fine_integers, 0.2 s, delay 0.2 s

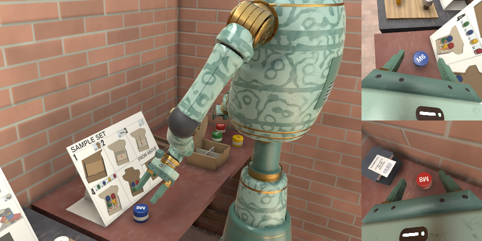R 392 -493 100, 44 -60 -67, -81 -59 0, 84. L 317 324 98, 28 69 -67, 93 -37 0, 85. Base. Camera -297 1161 784, 46 -81 -37, -86 -50 1
39173,-49336,9950,22959,-11616,10289,8433,31706,32394,9806,-20844,-14082,-9354,8513,0,0,0

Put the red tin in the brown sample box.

39496,-49925,7866,22960,-11615,10288,6836,31701,32361,9799,-20845,-14106,-9352,8513,2,3,0
